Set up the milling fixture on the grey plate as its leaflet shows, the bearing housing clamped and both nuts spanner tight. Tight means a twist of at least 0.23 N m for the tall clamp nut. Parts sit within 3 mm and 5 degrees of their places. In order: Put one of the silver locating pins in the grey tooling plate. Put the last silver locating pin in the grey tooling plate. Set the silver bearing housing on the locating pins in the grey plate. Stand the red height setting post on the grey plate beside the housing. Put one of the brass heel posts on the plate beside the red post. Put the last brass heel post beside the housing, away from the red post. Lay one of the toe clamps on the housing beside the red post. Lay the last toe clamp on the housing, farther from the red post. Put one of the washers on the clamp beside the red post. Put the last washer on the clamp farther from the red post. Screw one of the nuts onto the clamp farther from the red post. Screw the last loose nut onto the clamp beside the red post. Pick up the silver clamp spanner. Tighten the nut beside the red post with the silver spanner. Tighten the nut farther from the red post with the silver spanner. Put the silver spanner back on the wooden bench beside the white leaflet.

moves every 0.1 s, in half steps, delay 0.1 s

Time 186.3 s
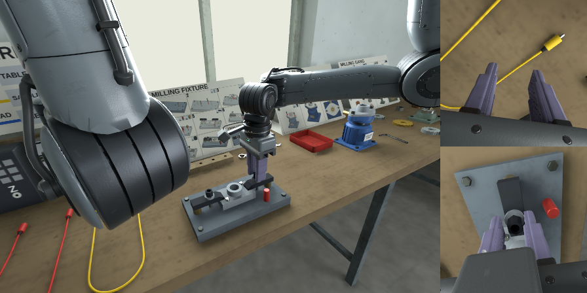C527 R519585369500600501545501411020e594520348 L424578359500600500543500590040e477520289

hold
hold
hold
hold
R498500501500548500500
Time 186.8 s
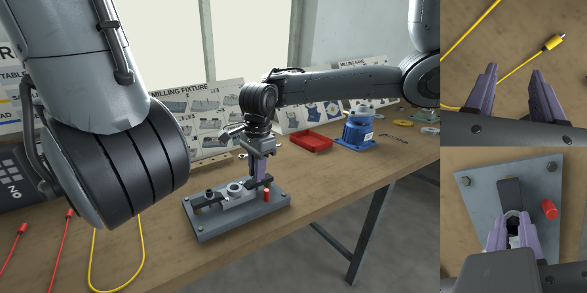C527 R519585369500600500545500411016e594520348 L424578359500600500543500590040e477520290

R498500501500596500500
R498500501500612500500
R498500501500612500500
R499500503500612500500
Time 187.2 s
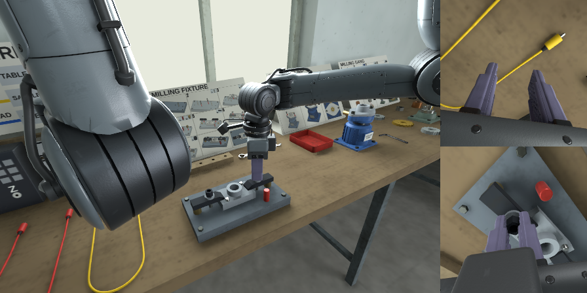C527 R519585369500600500478500402016e597519345 L424578359500600500543500590040e477520290

R499500503500612500500
R499500503500610500500
R499500503500610500500
R499500503500612500500
